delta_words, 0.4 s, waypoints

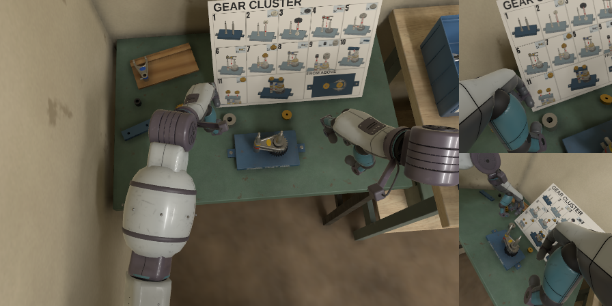R 237 790 278, 0 100 -1, -53 1 85, 20, tips 25 30 134, 26 86 135, 9 54 93. L -38 939 432, 33 94 5, 8 2 -100, 19, tips 24 -30 133, 25 -86 135, 9 -54 92. Camera 1849, -1 95 33, 100 1 0

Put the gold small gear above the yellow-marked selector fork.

R right 0 open 1t500500500i500500500m500500500 L left 93 down 13 away 20 tipnear 3 ccw 26 tipleft 6 open 1i500500500m500500500
